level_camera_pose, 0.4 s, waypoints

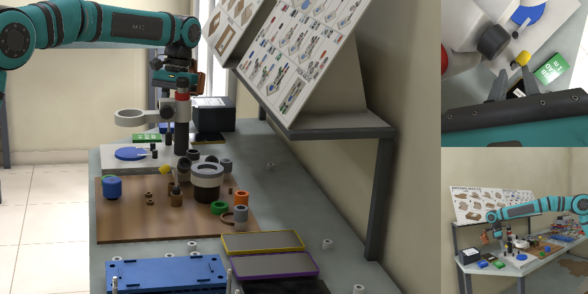R -112 542 1654, -10 97 -23, -92 0 39, 27. Camera 637, 1 35 94, 100 -4 0
R472636663490597477408500539027

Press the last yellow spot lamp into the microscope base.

R469620663491598485404495529027
